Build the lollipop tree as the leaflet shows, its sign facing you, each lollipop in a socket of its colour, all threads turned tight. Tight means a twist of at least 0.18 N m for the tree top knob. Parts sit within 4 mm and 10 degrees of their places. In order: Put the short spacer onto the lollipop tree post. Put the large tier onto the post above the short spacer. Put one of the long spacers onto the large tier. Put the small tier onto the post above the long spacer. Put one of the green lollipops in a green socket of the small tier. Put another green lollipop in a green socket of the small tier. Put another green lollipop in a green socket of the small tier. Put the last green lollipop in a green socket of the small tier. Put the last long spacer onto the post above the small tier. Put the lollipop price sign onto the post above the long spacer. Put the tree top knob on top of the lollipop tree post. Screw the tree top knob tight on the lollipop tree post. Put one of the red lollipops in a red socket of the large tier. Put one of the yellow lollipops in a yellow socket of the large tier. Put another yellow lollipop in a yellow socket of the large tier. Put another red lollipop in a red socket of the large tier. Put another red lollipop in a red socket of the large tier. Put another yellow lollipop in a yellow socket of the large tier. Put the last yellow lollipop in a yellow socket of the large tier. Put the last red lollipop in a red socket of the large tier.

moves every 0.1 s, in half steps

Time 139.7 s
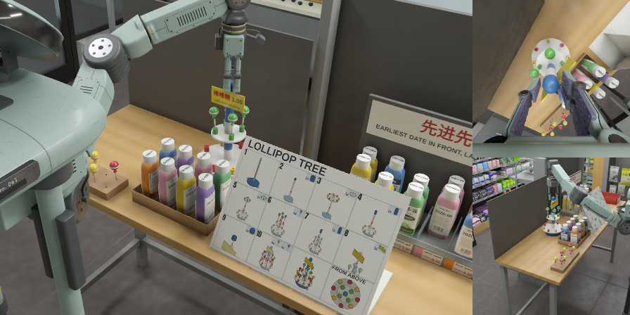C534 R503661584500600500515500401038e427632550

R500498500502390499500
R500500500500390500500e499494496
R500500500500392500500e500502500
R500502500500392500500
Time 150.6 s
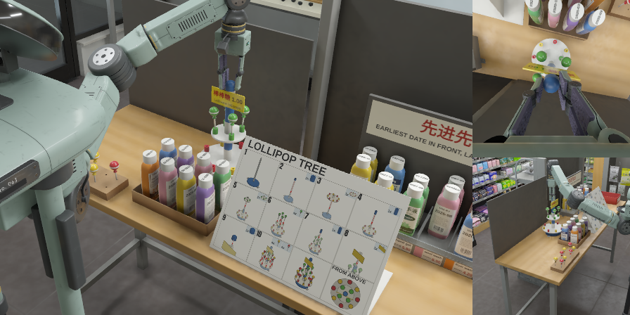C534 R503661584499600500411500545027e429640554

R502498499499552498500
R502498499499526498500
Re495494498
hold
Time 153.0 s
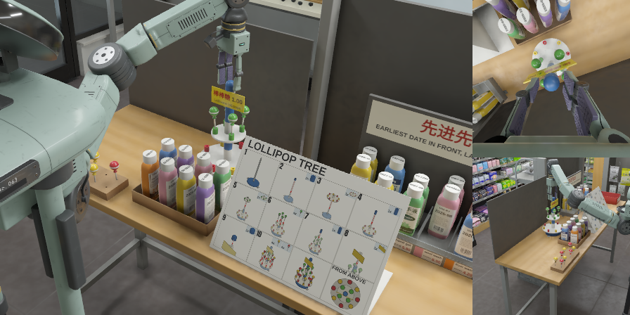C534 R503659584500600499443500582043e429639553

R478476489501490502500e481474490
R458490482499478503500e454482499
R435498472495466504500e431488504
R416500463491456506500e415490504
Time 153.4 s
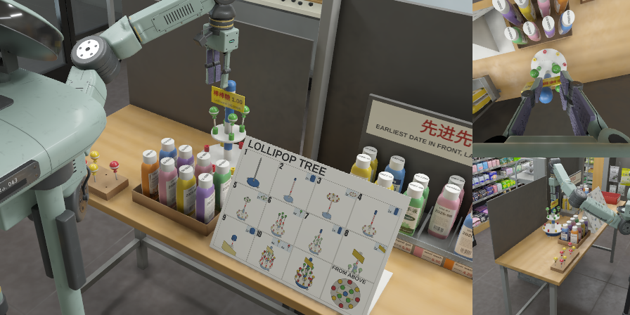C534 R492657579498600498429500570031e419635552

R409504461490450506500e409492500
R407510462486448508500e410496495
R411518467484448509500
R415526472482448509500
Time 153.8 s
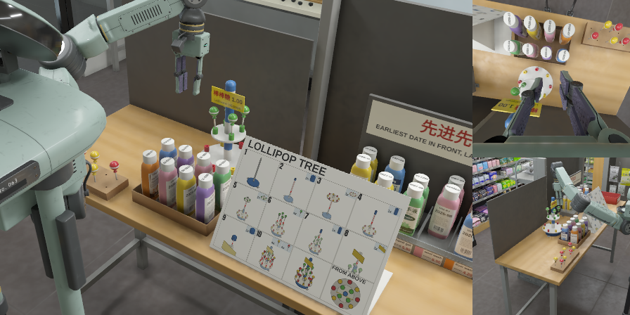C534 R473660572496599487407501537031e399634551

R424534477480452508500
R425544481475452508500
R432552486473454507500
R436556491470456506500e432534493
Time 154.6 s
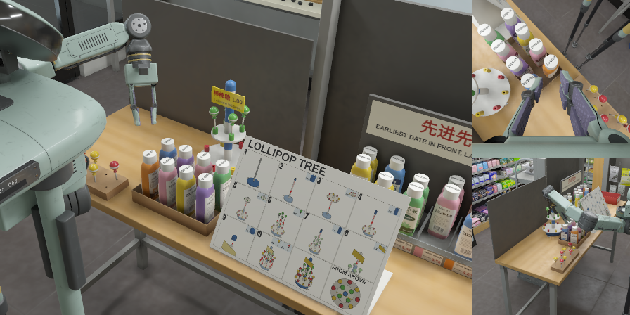C534 R443684566514585448404498471031e366649546

R437560489467462492500e419560466
R436562491468464491500
R437562493470464490500
R439562494471466488500
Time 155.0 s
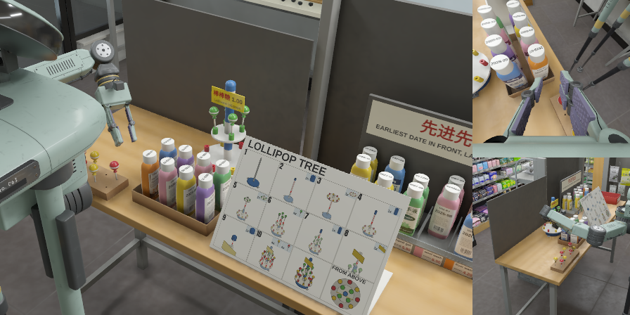C534 R429697564536569437416495446031e348663538

R448556495476470488500
R455552496481476490500e456548455
R473546498489486494500e477530475
R490536497e493522492
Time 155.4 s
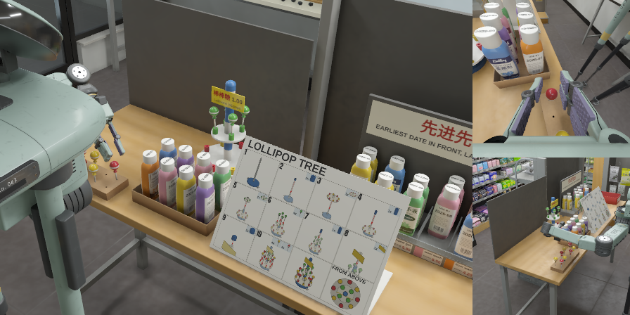C534 R422708563550558435424493435031e339674529

R497522499
hold
hold
hold
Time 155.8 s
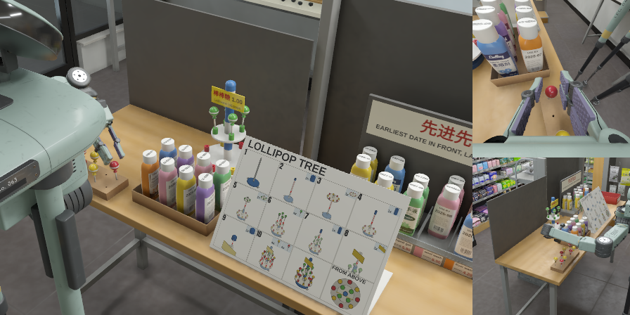C534 R422710563550558435424493435031e339676529

R496512501501500497500
R494524500502500495500
R496530500
R498530501501500497500
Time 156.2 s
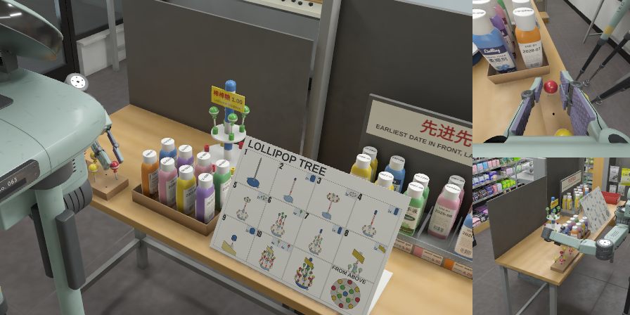C534 R421715563551557436424495435031e338680528

R498522501
R500510500500500500487
hold
R500500500
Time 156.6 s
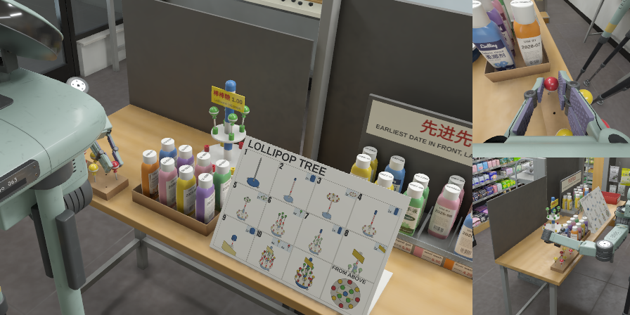C534 R421717563551557436424496435024e338682528

hold
hold
R500478500
R500456500500500500492e499472498
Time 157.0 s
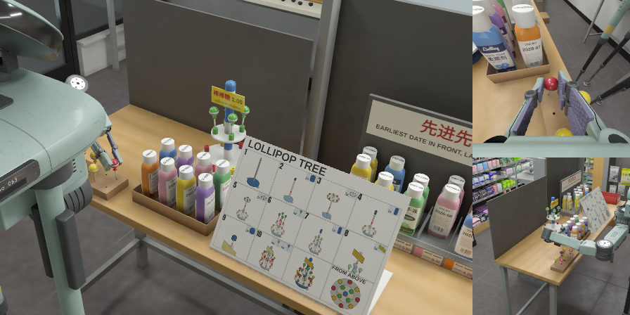C534 R421714563551557436424496435023e338681528

R500450500
R503456503
R522470517497496499500
R541484531497492499500
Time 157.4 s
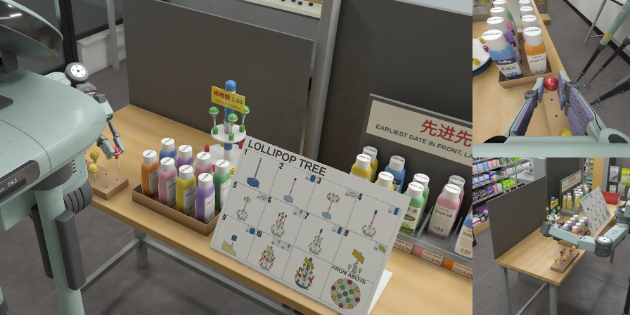C534 R424706565553557437425495434023e339676529

R561490549497488499500
R577490562497486499500e547492552
R585488565496484500500e554490554
R586488564497484499500e558494552
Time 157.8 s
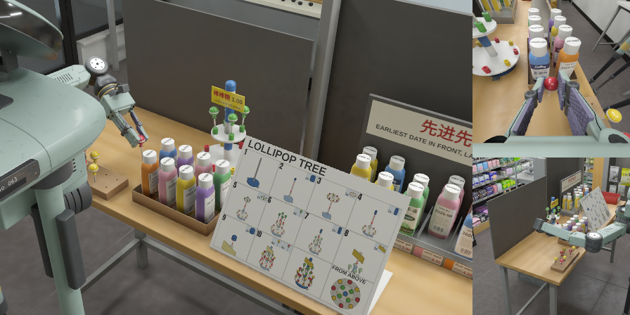C534 R440703579559555441432493427023e350674540

R586488564500484500500e561492551
R586486564501484502500e564486545
R590486563501486502500
R590486558501488502500
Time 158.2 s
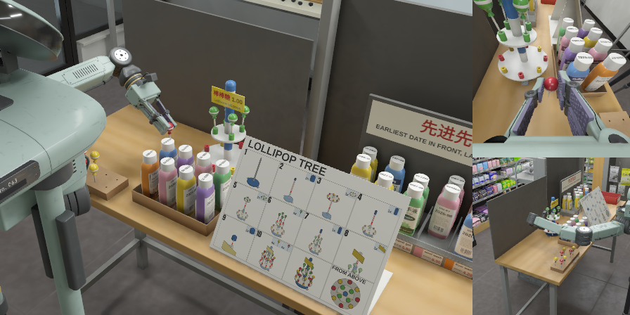C534 R460700592563555446439492421023e365672552

R592486556503488501500
R593486555503488501500
R596488552503488501500
R597490547503488501500e584484522
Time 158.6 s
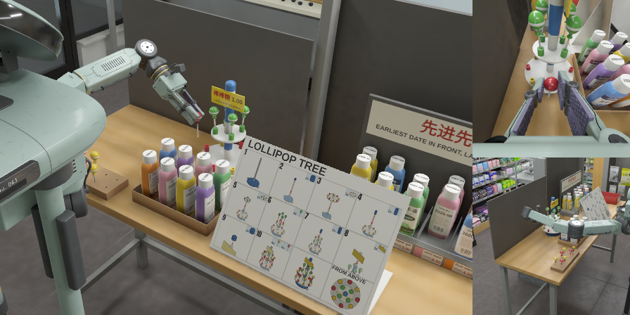C534 R480697604567556451446492416023e384671560

R601492537501486502500
R603496521501488502500
R600502503501492502500
R592506487500494504500
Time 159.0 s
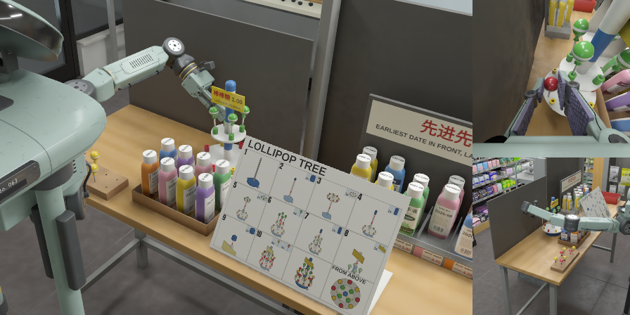C534 R502697607569557455452490413023e402669563

R572508480500496504500
R554508478500498504500
R534512482
R517514489
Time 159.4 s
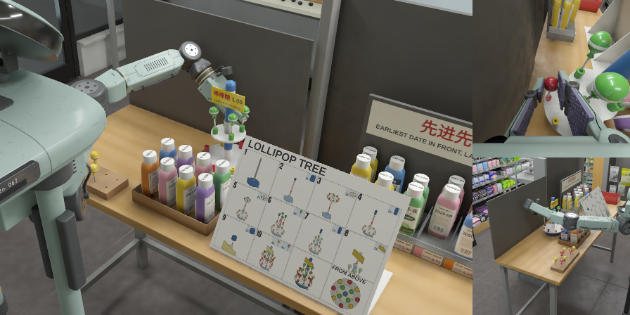C534 R512699602568559456453489412023e409669564

R507508495500500500500
R502502499
hold
hold
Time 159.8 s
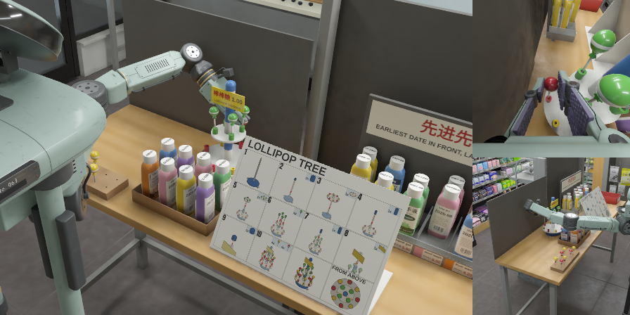C534 R513700602568559456453489412023e409670564

R501506502496504501500
R501514502495506504500
R500520500
R500520500500502500500
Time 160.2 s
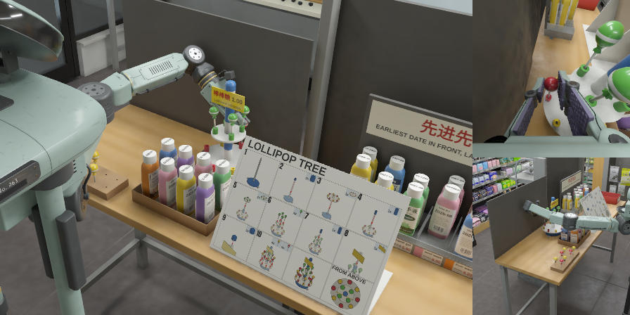C534 R513703602565559453451486414023e413671564

R498520501
R497518499
hold
R500504500
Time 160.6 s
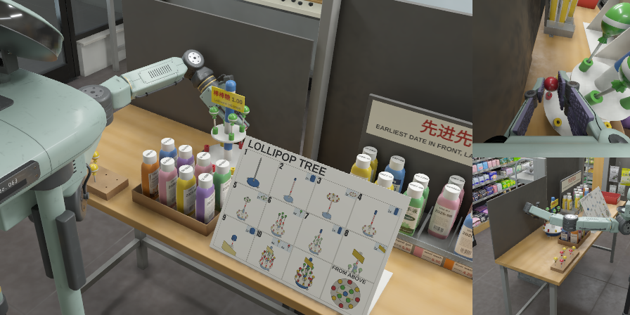C534 R513706602565559453450487414023e412673564

hold
hold
R500500500500500500510
R500498500500500500507
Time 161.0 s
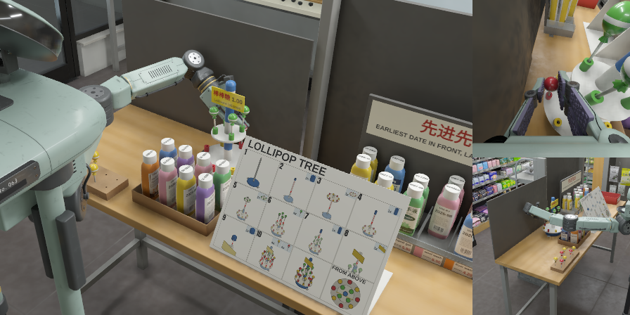C534 R513706602565559453450486414025e412673564

hold
hold
hold
hold
R484492513
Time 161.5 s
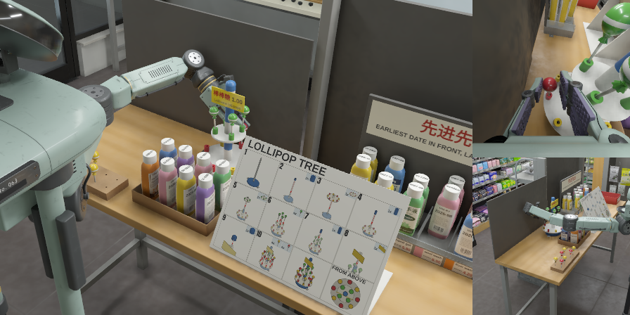C534 R513706602565559453450486414030e412673564

R466484522
R451482524501494504500
R440482522504486509500e442466495
R419482518507476517500
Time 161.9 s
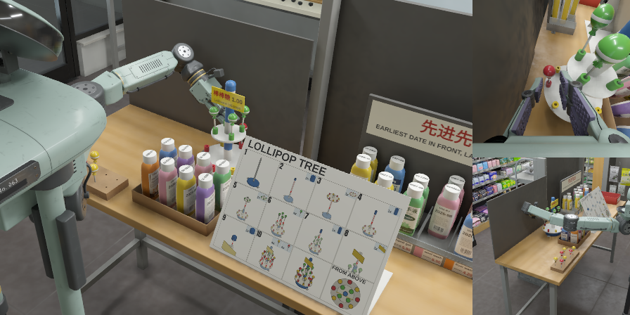C534 R503702607566562457455486412030e405669564

R404486508508468520500
R395492495508462525500
R393496481508458525500
R391500471506456526500
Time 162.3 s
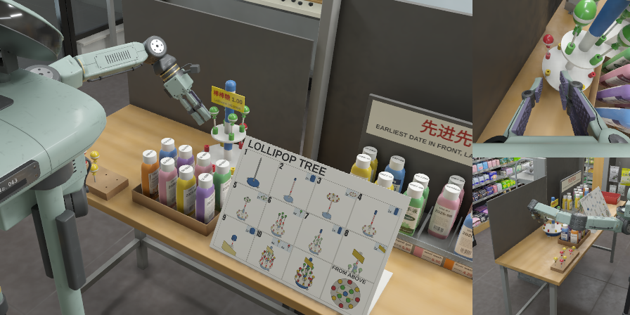C534 R480700607563575480485487402030e378655555

R394502463503458525500e402436428
R395506458502458525500e409464429
R396506456498460522500e417486434
R398504457494462522500e426502439
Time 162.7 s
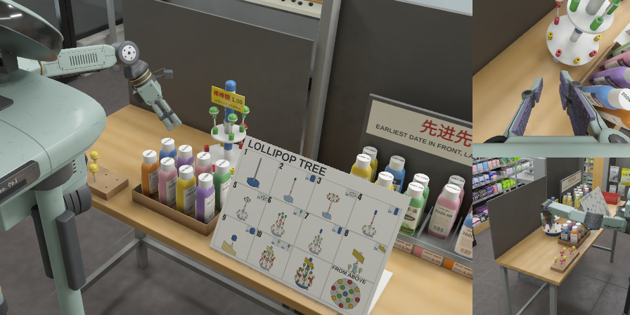C534 R457701598551586501520489403030e357645538

R398504457492464523500e433514445
R398506457491464521500e439516445
R398506455491462521500e443510439
R397506453492458523500e450504436
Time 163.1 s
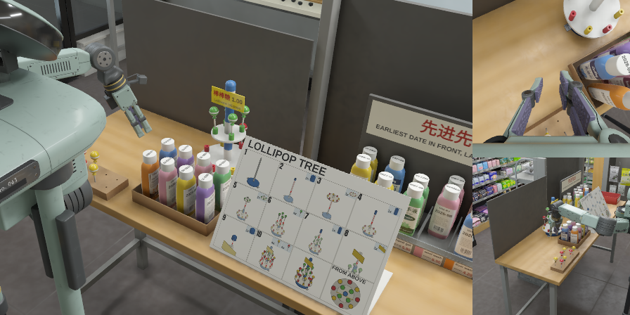C534 R435702588536593509548490413030e343647525

R396508451493456525500e456506438
R403508451492456523500e462510444
R403510451490456523500e466504443
R423508458491464521500e481490454
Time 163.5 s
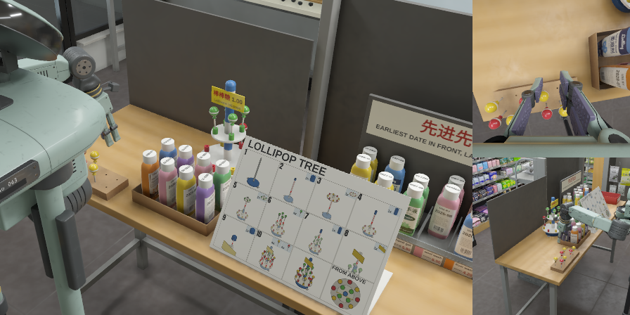C534 R413704577516598513576496435030e334649511

R444508469493474516500e492480464
R470518484495486509500e496490484
R490526496
R498520501
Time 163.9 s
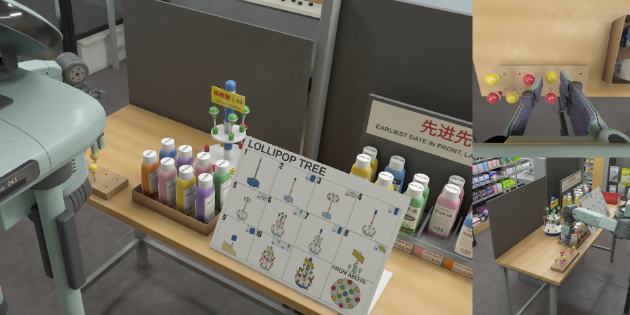C534 R405708573508599512583500445030e332647506

hold
hold
hold
R503512501500500504500
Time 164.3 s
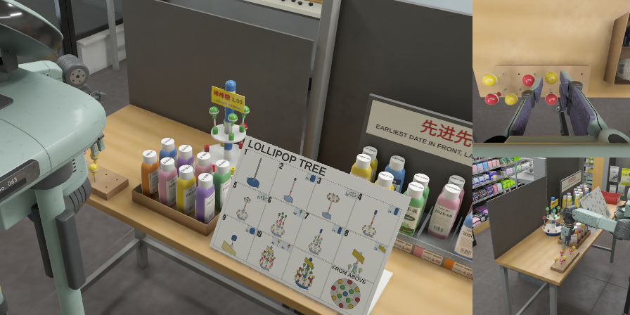C534 R405709573507599512583500445030e332647506

R503526503500500506500
R503532503500500504500
R501528502
R498520501
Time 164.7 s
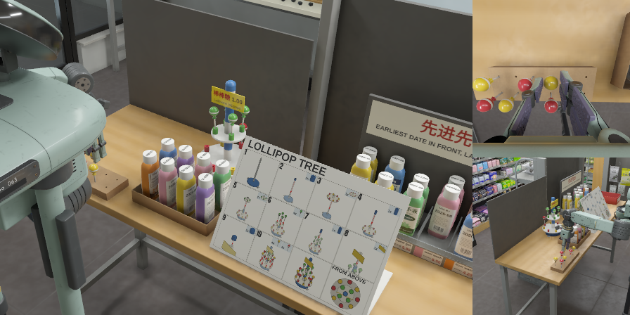C534 R405715573504599511583502445030e333648509

R500510500500500500487
hold
R500498500
hold
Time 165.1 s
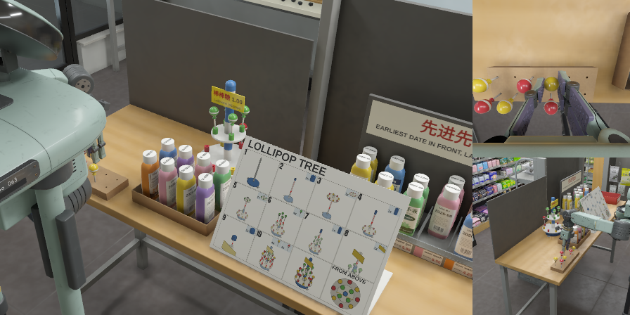C534 R405716573504599511583502445023e333649509

hold
R500500500500500500492
hold
R500496500500500500504
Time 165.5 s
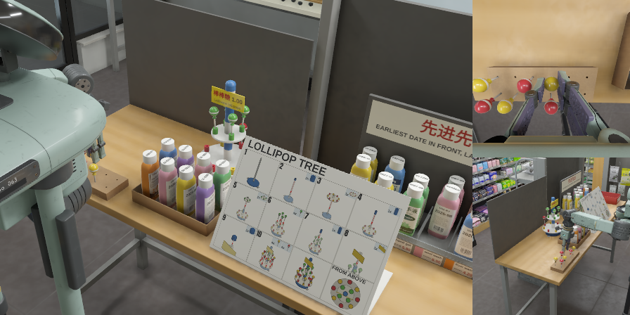C534 R405716573504599511583502445022e333649509

R500478500
R500458500e499502498
R503452501e495516504
R508456503500498500500e503508512
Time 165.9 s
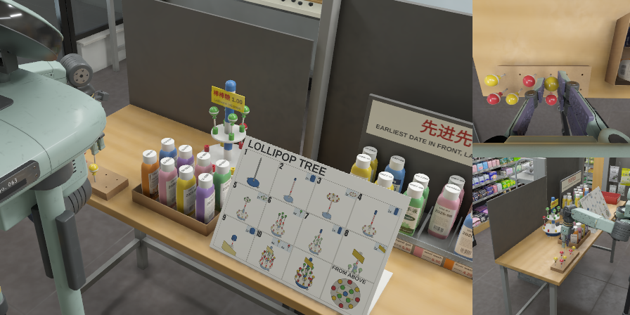C534 R406707573505599511583502445023e333649509

R526468511497490499500
R549478521495482498500
R575480532492476497500e548502582
R590476541491470495500e559508593
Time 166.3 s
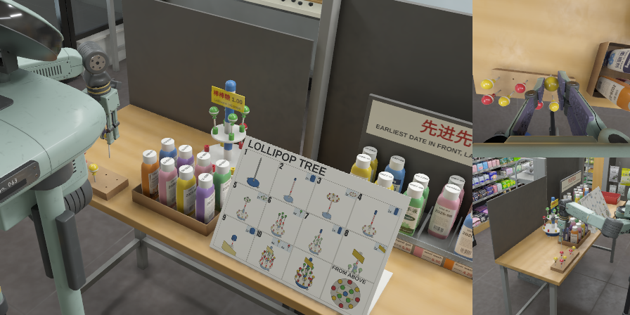C534 R418702579505600507591498458023e339648520

R599474546493468492500
R596474545494468491500e573496578
R594474546494468491500e571512575
R596474550496468491500e576504566
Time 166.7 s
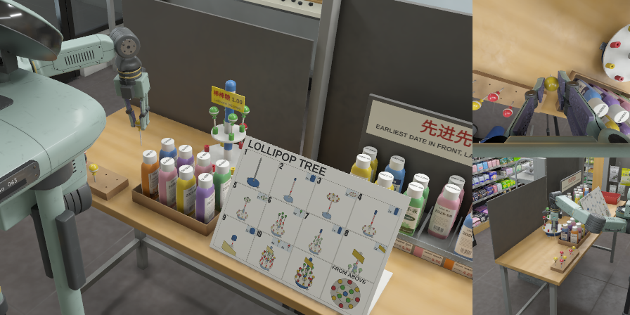C534 R440696589510599503598491482023e355648539

R596472552499468492500
R596470550501468491500
R595468548501470491500
R594470546501470493500e584508544
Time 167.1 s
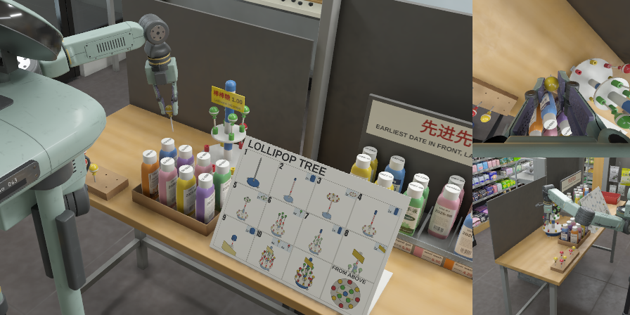C534 R461689600514599504599486506023e374645549

R598470545504468494500e589510539
R601472541507466495500e593492527
R601474530507466497500
R605474520510466498500e600490513
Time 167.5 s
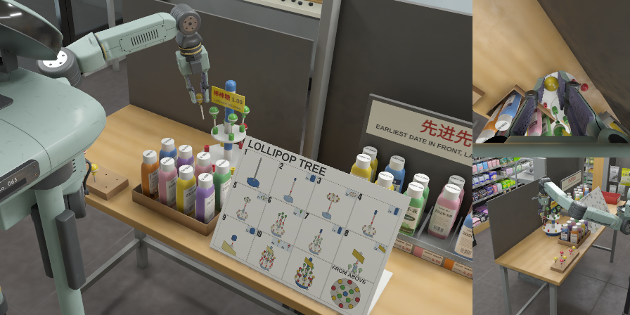C534 R483683608515598511594483530023e395644556

R607480509510464503500e608500510
R610484499508462503500
R608488489509462505500
R607494481507460508500
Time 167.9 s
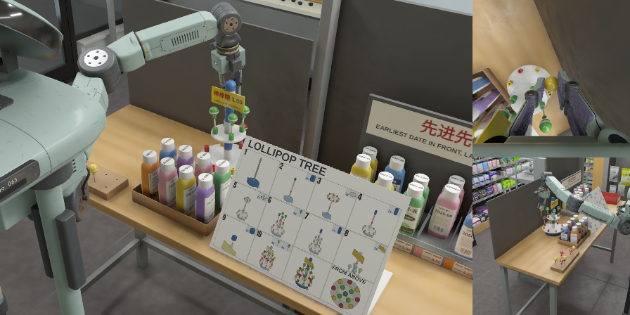C534 R507680606507598519582484555023e421643556

R602502470506454510500
R590514461503452512500
R569528453498450512500
R543544450492450512500
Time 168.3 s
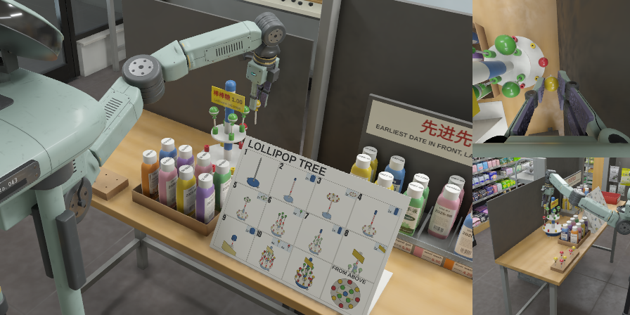C534 R524685597491598518558491581023e449644548

R515558451487452510500
R496566454486456508500
R488556466489468504500
R489538483492484501500
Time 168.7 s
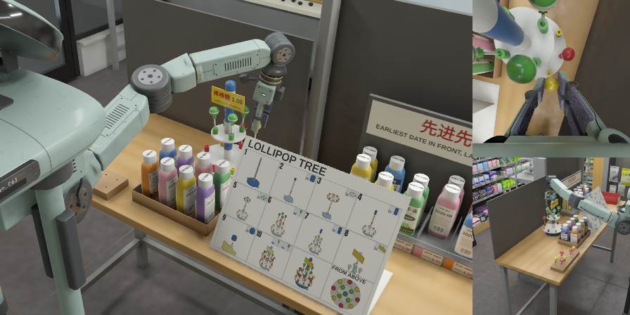C534 R524697589483598505533501594023e453651548

R495518493496494500500
hold
hold
R498500501
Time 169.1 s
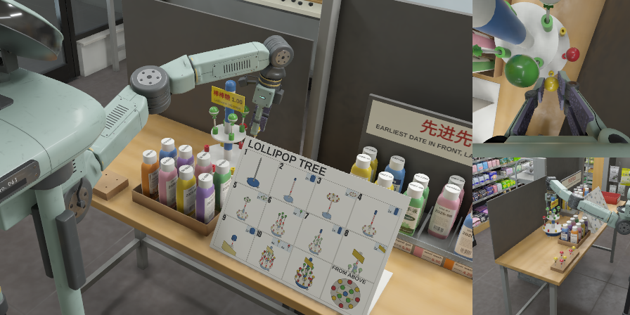C534 R524699588483598504532502595023e453652549

hold
hold
R500508500502500499500
R500516500504500500500
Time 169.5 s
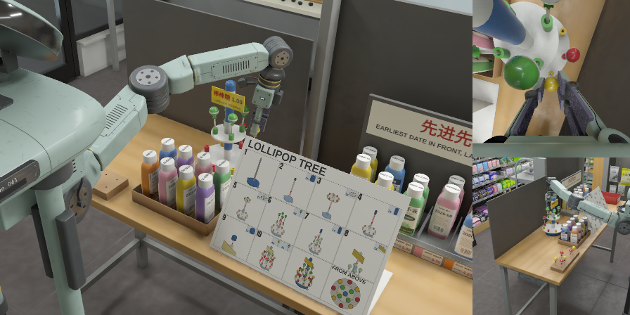C534 R523700588483598505532501595023e452652550

R498520501
R499518498
R499518498
R500518500
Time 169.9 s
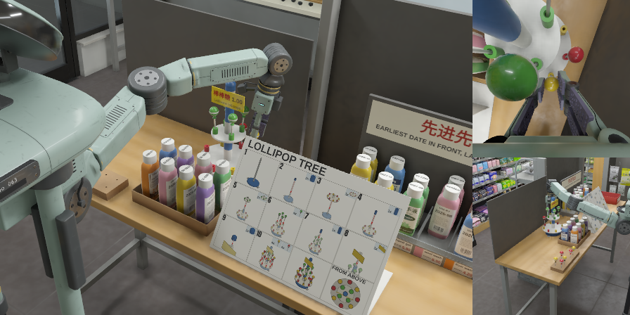C534 R523704588483598506532500595023e450653551

hold
R500504500
hold
hold
R498500501500500500510
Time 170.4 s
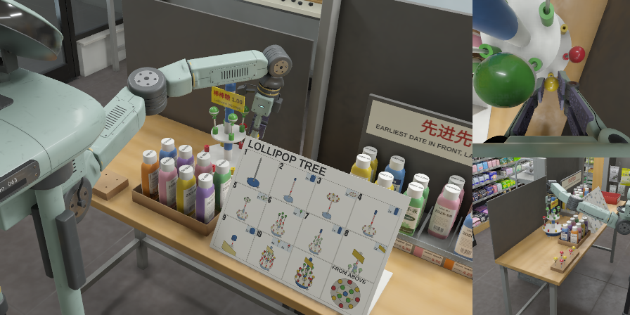C534 R523705588483598506532500595023e450654551

R500500500500500500508
hold
R500500500
hold
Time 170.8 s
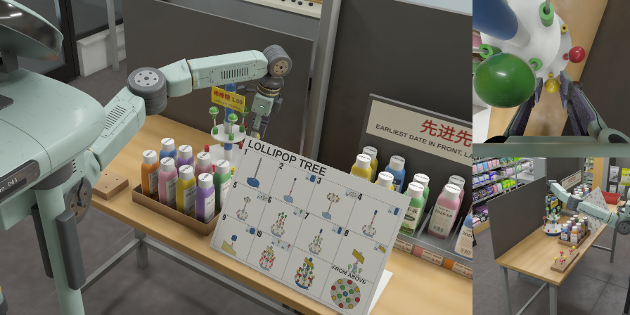C534 R523705588483598506532500595031e450654551

hold
hold
R502478499
R504456499
R507438491499502496500
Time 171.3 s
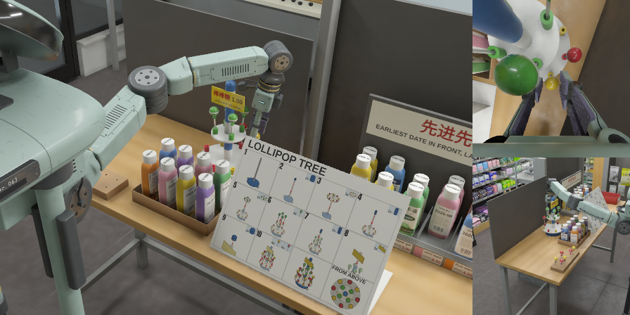C534 R523700588483598506532500595031e451652550

R509430479495506493500
R511426457490512487500
R508428434484518483500
R495442418483518479500
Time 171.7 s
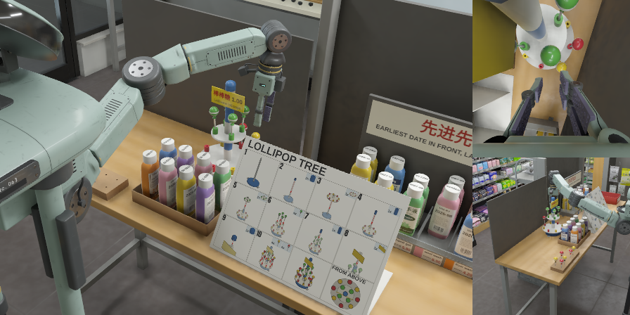C534 R525685579492600500540503592031e448645549

R480456409484516476500
R459470415487508477500e392482526
R438480426487502479500
R416488446488500481500
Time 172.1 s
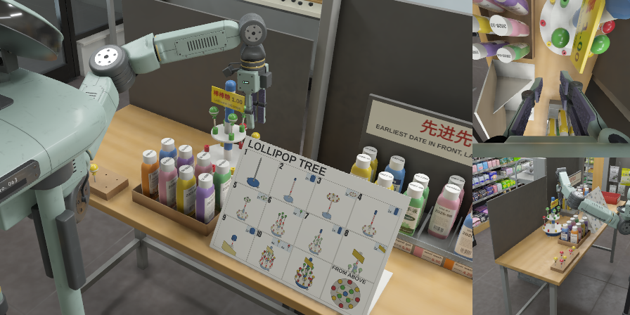C534 R517677561509599491547503588031e425641555

R402494466489502483500
R394498484489504483500
R391502497490504485500
R389508504489504489500e382544496
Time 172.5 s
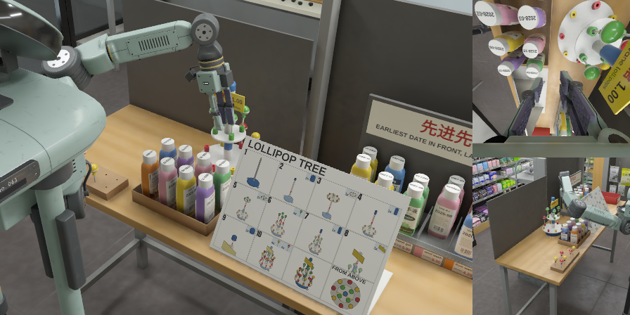C534 R495676556522596485549502587031e396645556

R390512506490506491500e388550489
R391518507492506490500e392556483
R393524507493504492500
R393528507493504492500
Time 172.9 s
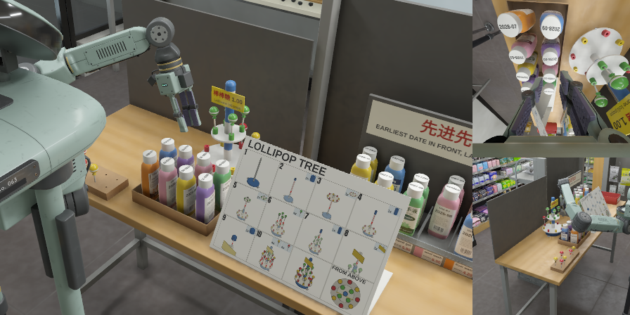C534 R472680558529594479553503585031e372656553

R395530506495504493500
R394534504495502493500
R396536503495502493500e420568451
R396538503495502493500
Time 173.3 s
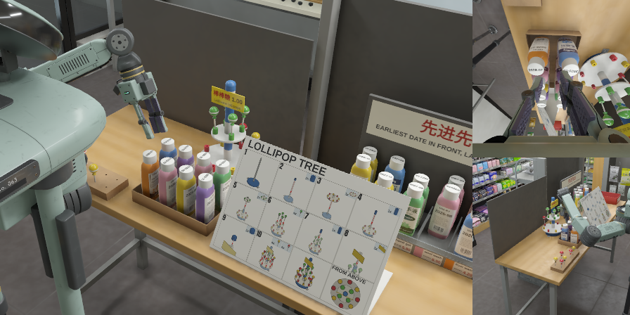C534 R449687559534591476554502584031e352669542

R398538504496502495500e428542434
R398540503496502495500e424522419
R401540501498500494500e434512417
R398544503499500496500e440514414
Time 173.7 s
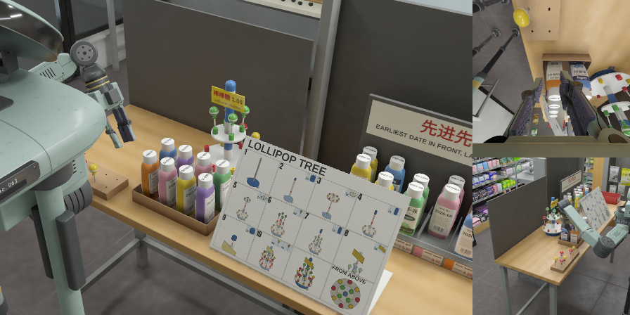C534 R427695559539588474555501584031e337677526

R401544501499500496500e450506419
R416542501499500496500e463502431
R435536500499500498500e475508450
R461536501
